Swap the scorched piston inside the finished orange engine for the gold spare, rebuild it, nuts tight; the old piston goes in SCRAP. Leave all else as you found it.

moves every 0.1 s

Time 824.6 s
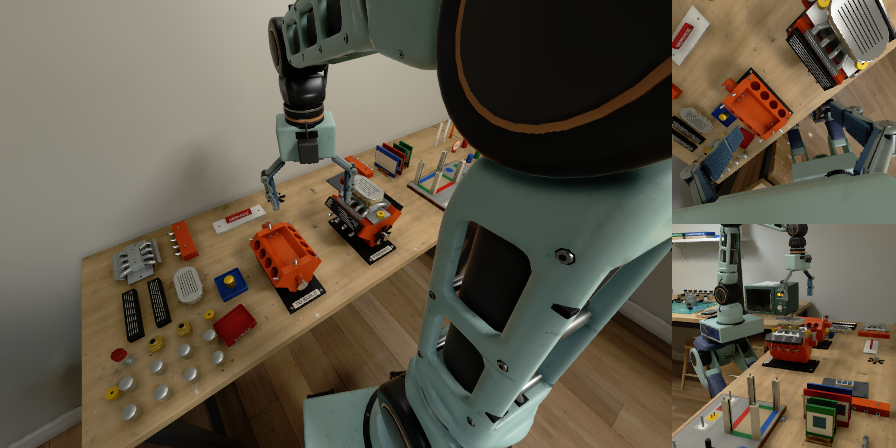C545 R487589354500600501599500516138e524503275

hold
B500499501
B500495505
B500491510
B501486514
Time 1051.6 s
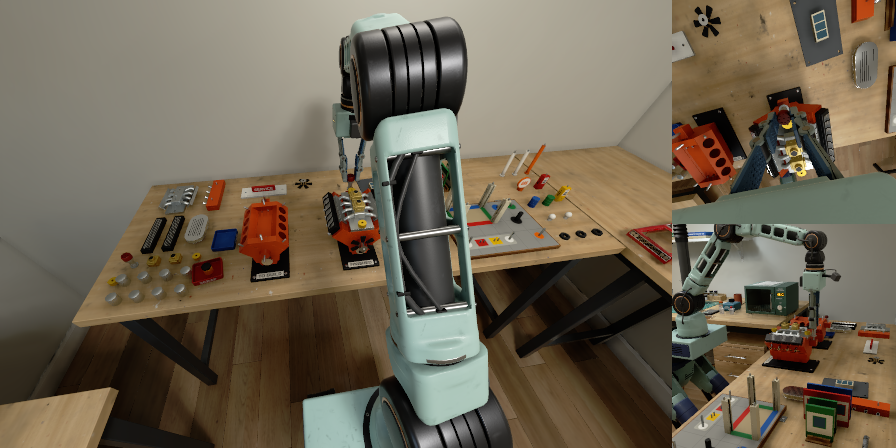C545 R510603402500600500599500516022e515521316

R500506499
R500506500
R500505500
R500505500
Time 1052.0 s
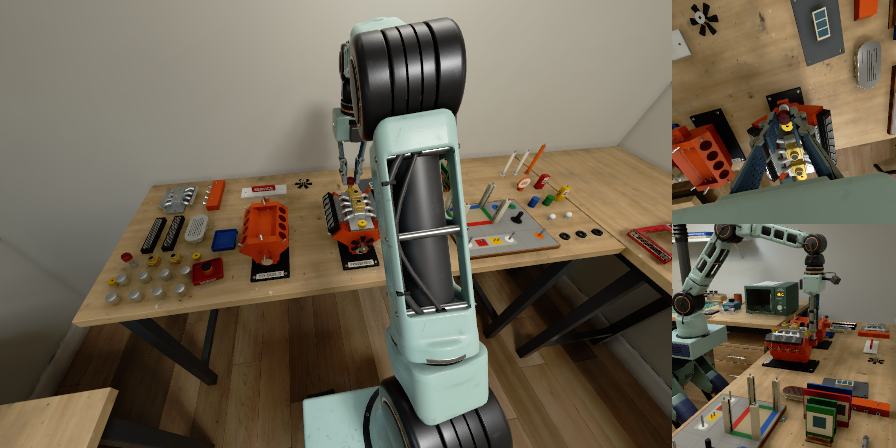C545 R510605402500600500599500516022e515521316

R500506500
hold
R500502500
Re495500499
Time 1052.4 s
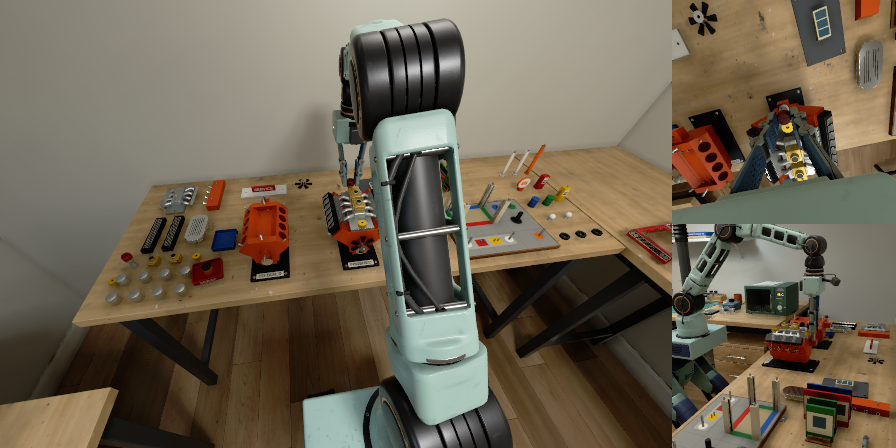C545 R510606402500600500599500516022e515521316

hold
hold
R500501500500500500514
hold
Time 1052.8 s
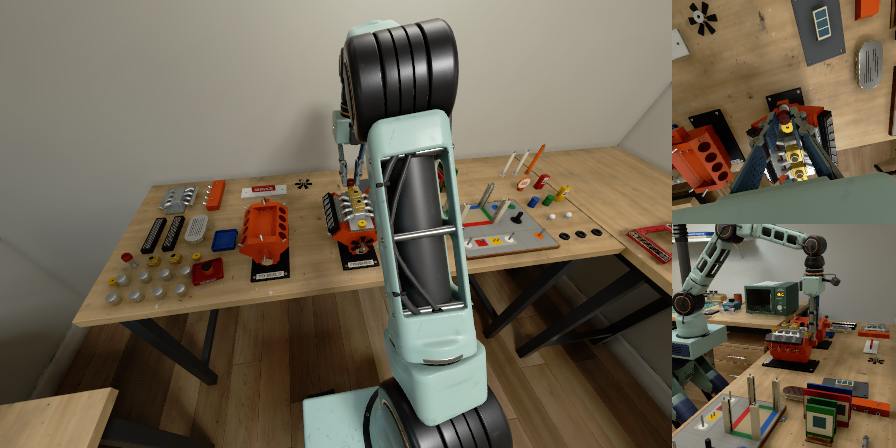C545 R510607402500600500599500516024e514521316

hold
hold
hold
R500493500
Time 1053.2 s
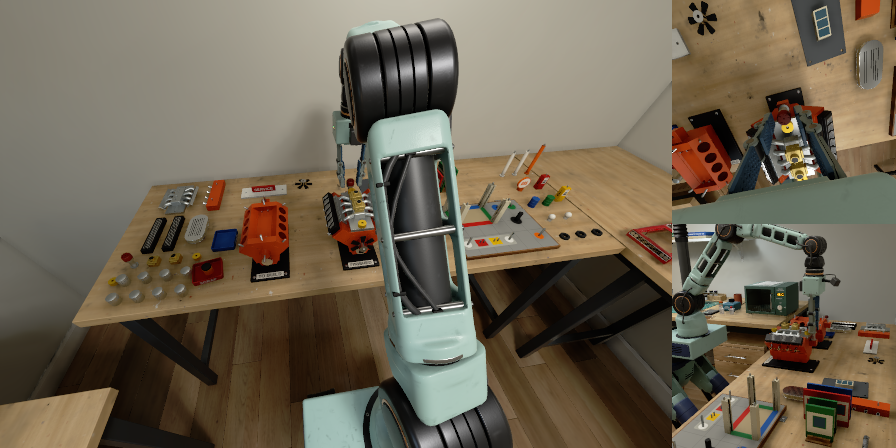C545 R510607402500600500599500516036e514521316

R500483500500500500507
R507478502
R516479504500500500512
R532493508
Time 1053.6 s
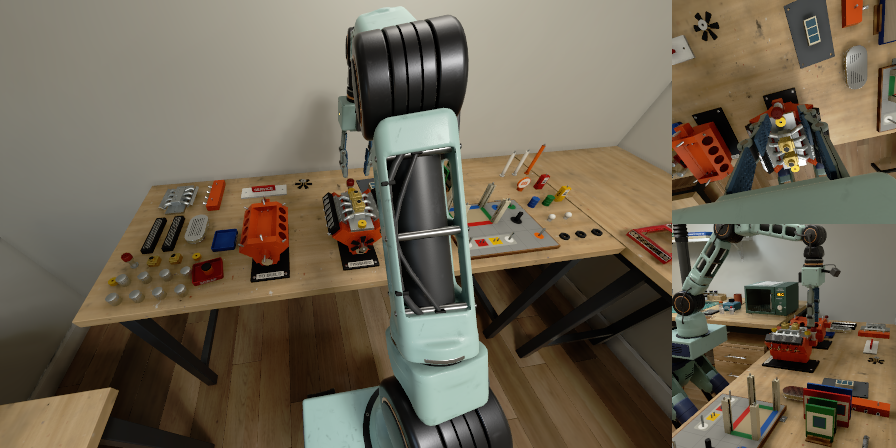C545 R515598403500600500599500516049e516520316

R547508512500500500508
R558522515
R561529515500500500508
R559533515
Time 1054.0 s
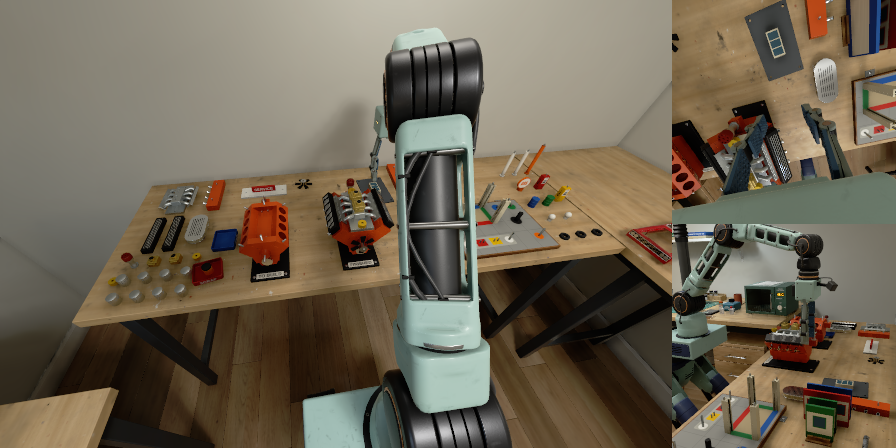C545 R540608410500600500599500516063e525525323

R557536515500500500507
R553541513
R549545512
R536543509
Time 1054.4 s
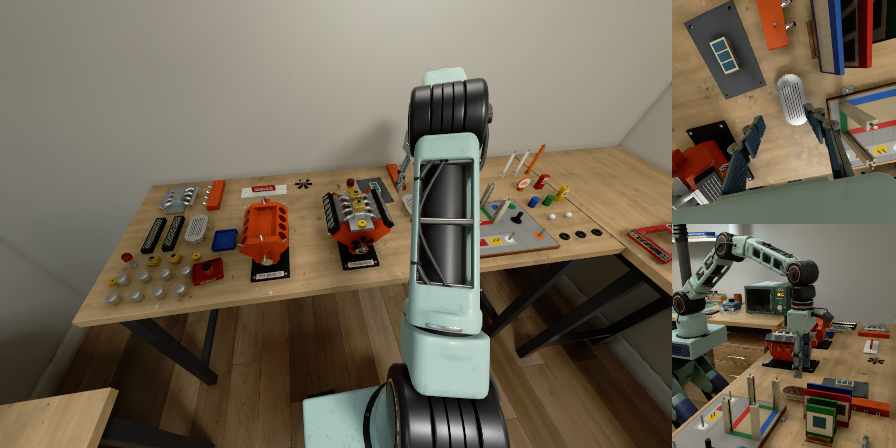C545 R563626415500600499599501516069e536537333

R520536506
R507522502
R502510500
R499503500
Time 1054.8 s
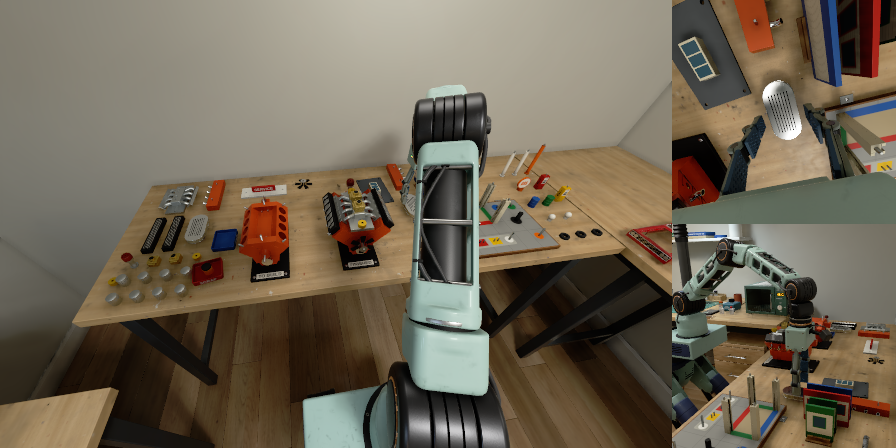C545 R566635417500600500599500516069e539542337

R499501500
hold
hold
R499503499
R499507499
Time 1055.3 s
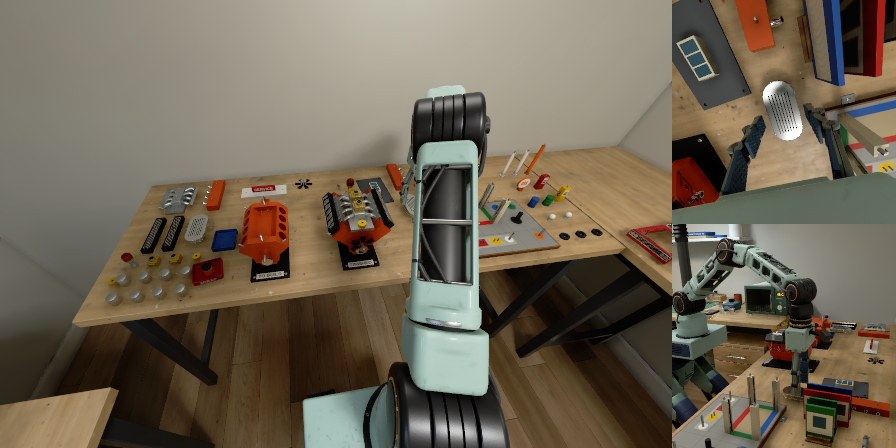C545 R566636416500600500599500516069e539542337

R499512500
R500515500
R500514500
R500510500501500500500
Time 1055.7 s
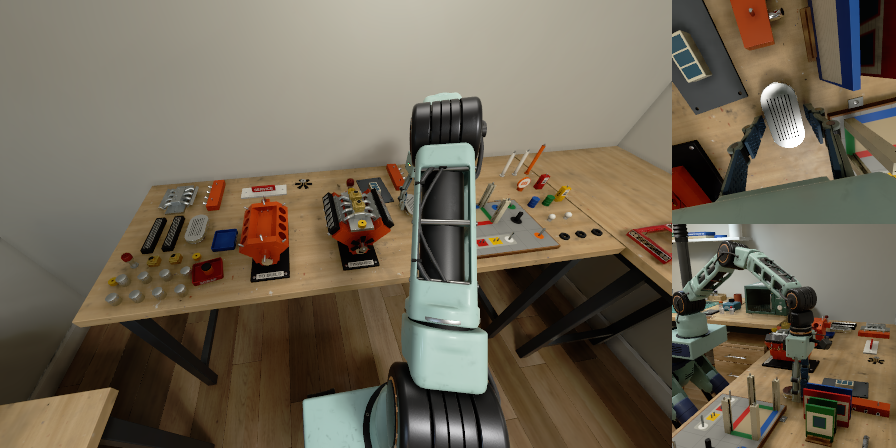C545 R566642416500600500599500516069e539544338

hold
R500501500
hold
R500500500500500500483
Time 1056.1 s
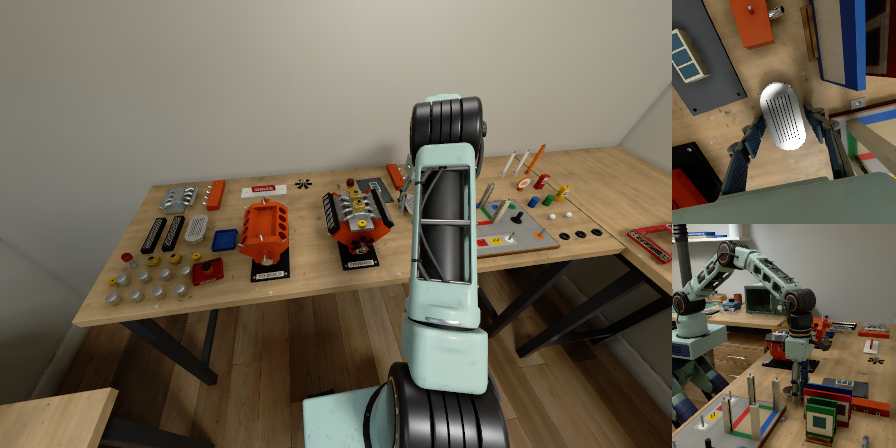C545 R566642416500600500599500516069e539544338

hold
hold
hold
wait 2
R500496500500500500496
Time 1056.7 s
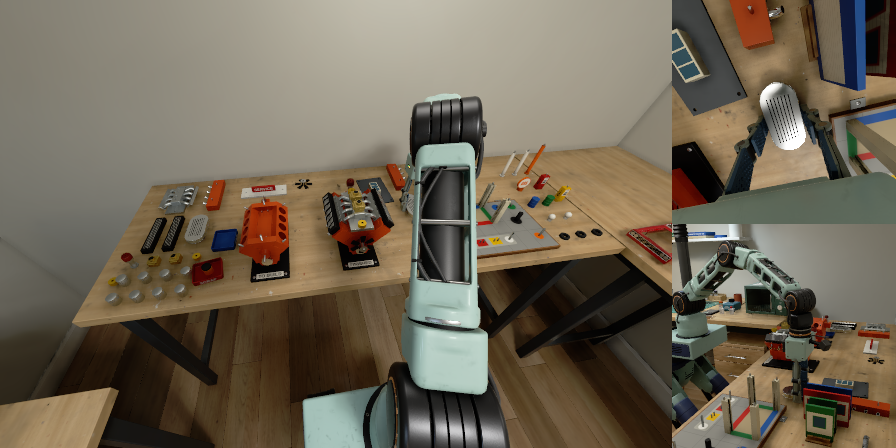C545 R566642416500600500599500516055e539543338

R500490500
R497475498
R492461495
R483451488
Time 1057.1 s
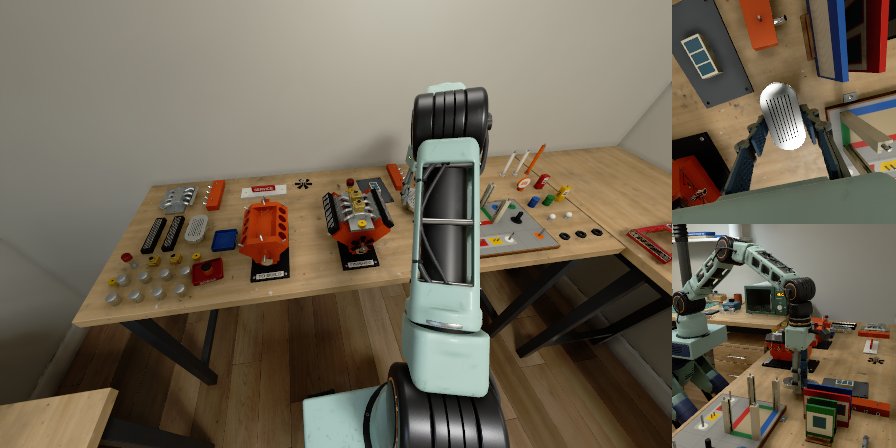C545 R564632415500600501599500516055e538539334

R473448481
R464449475
R459456471
R454461468
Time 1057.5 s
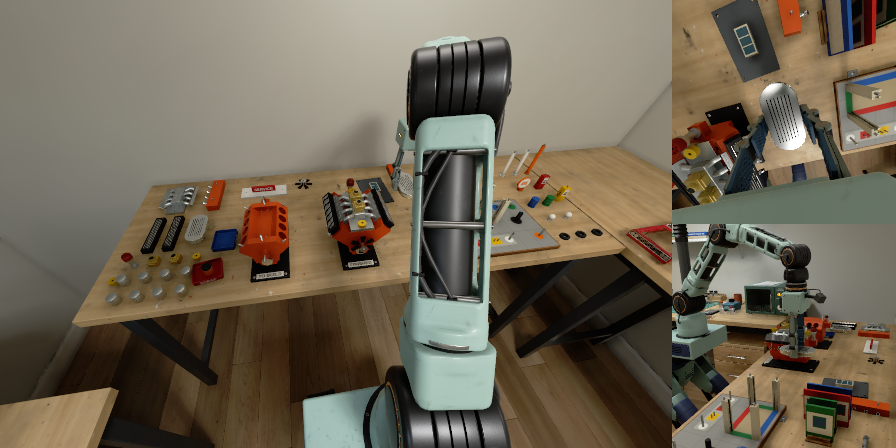C545 R550611405500600501599500516055e530523320

R452465466
R451468465
R451473466
R452479467
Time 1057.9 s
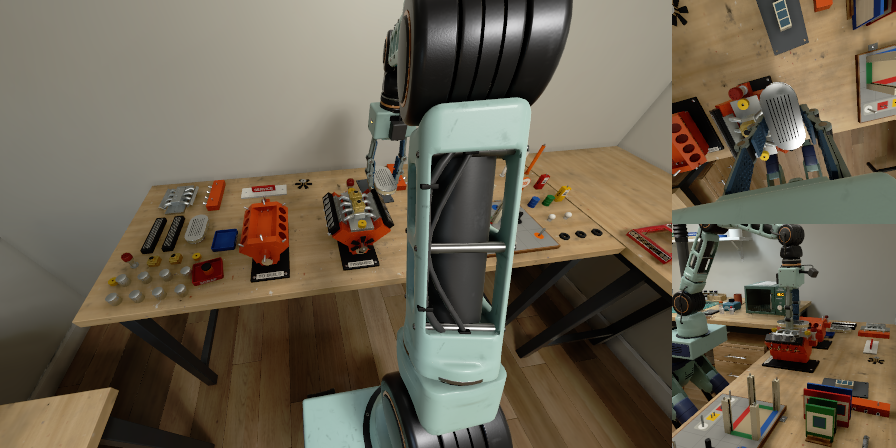C545 R528597390500600501599500516055e523512303

R456487469
R468500478
R482511487499500500500
R492512495
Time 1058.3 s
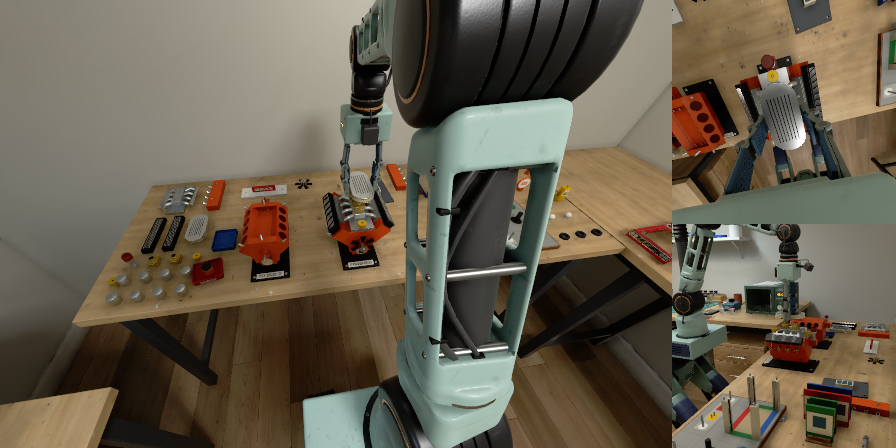C545 R514596380500600501599500516055e521508294

R497506499
R500502500
hold
hold
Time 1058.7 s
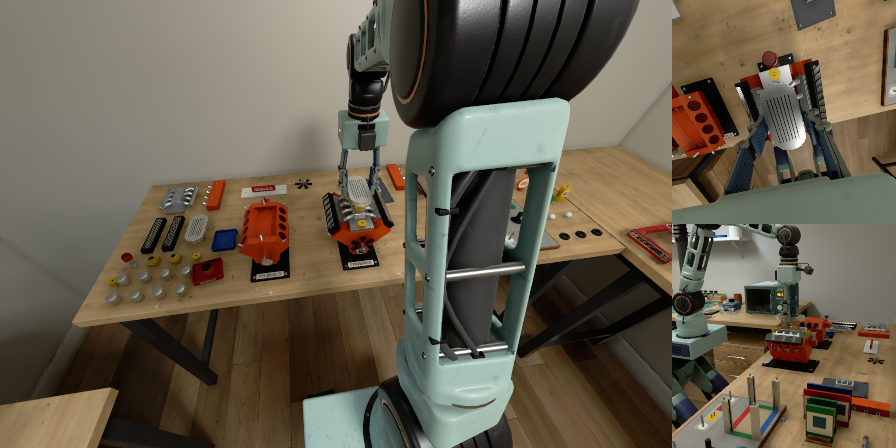C545 R514598379500600500599500516055e521508294

hold
R500501501
R500503500
R500505500
R500505500
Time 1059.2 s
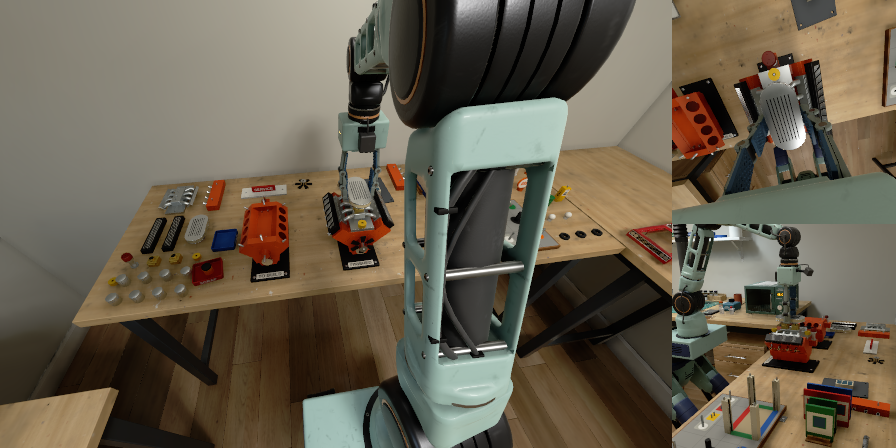C545 R514599379500600500599500516055e521508294

R500506500
R500506500
hold
hold
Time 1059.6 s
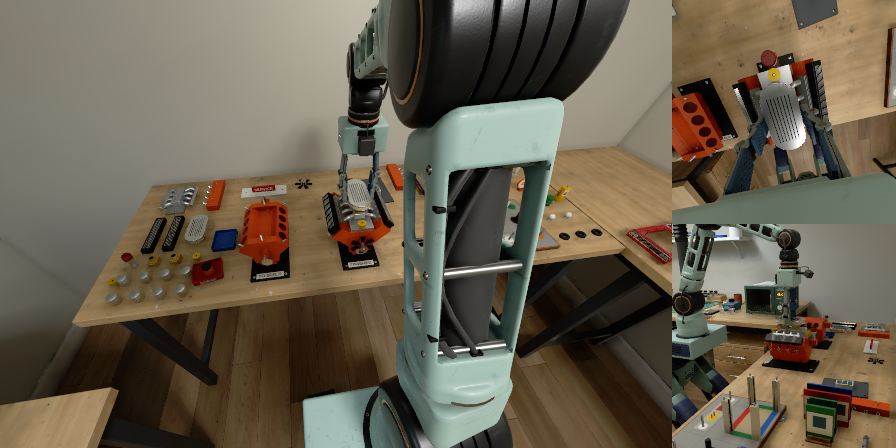C545 R514601380500600500599500516055e521508295

R500501500500500500515
hold
hold
hold
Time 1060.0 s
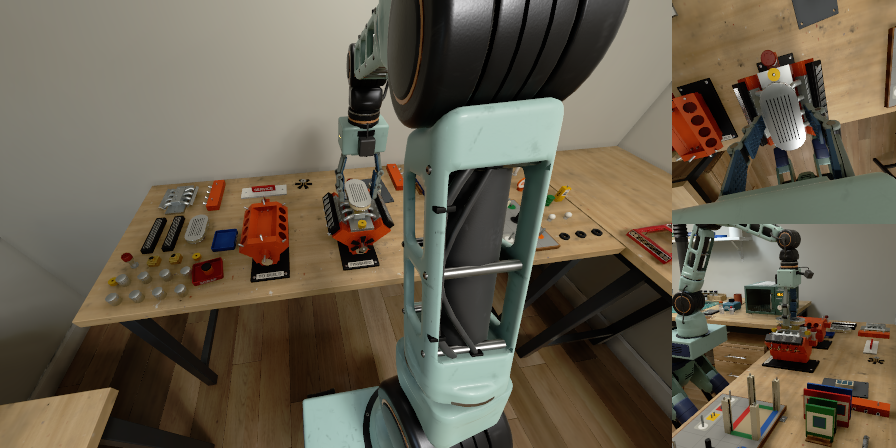C545 R514601379500600500599500516070e521508295

R500499500
R500490500
R500478500500500500515
R500471500
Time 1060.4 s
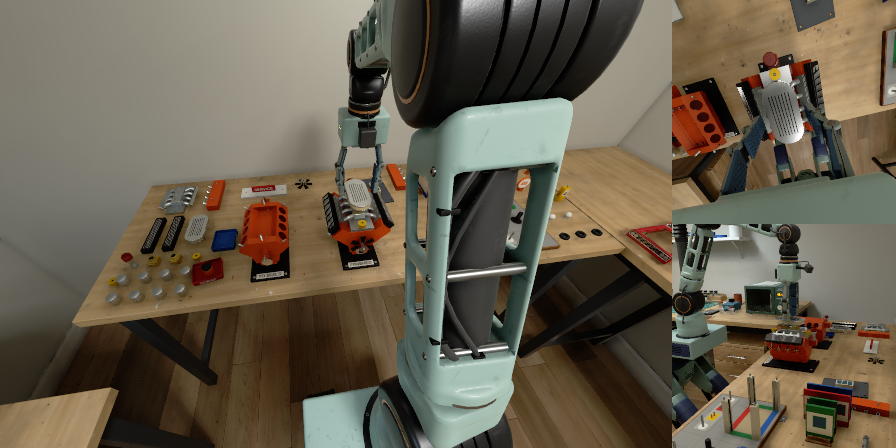C545 R514595379500600500599500516074e521508294

R500469501500500500529
R500468501
R500468500
R500476500
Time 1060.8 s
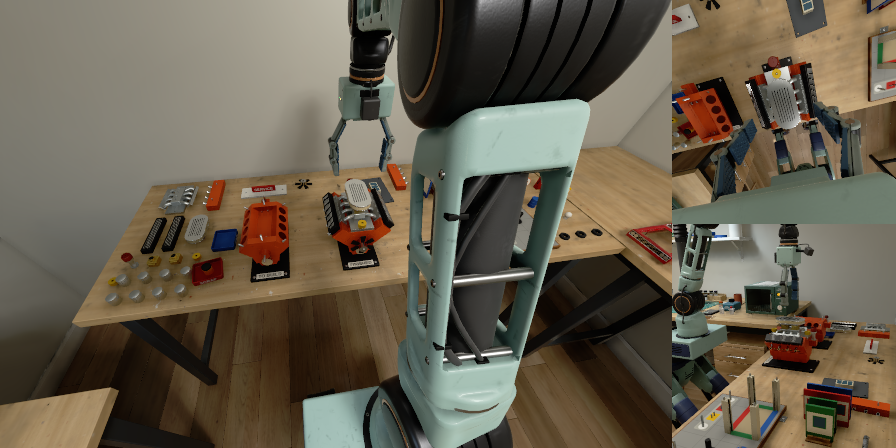C545 R514581380500600501599500516100e522507292

R500487501
R500497501
R500502500
hold
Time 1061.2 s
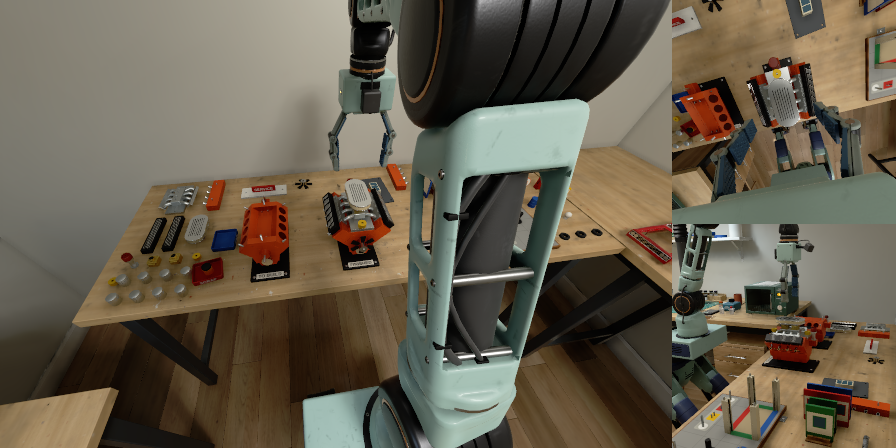C545 R514579380500600500599500516100e522507292

hold
hold
hold
hold
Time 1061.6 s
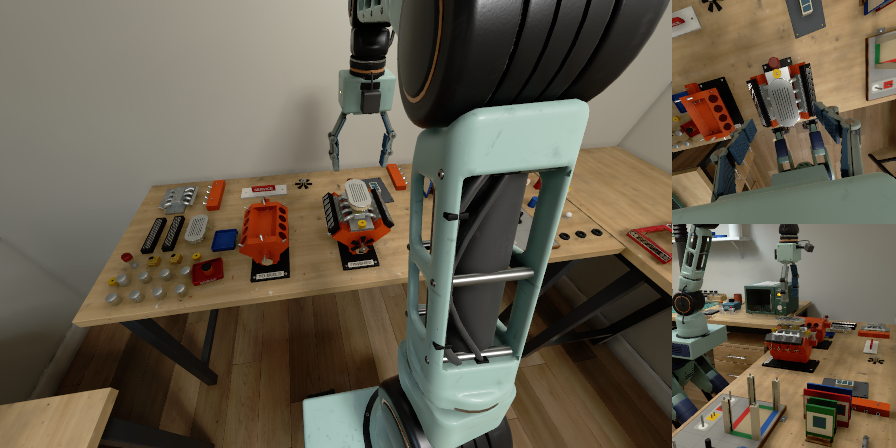C545 R514579380500600500599500516100e522507292

hold
hold
hold
hold
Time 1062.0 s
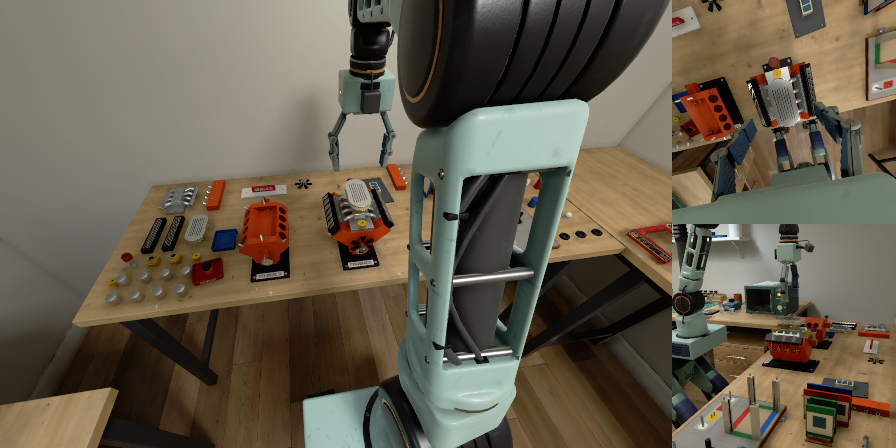C545 R514579380500600500599500516100e522507292

done
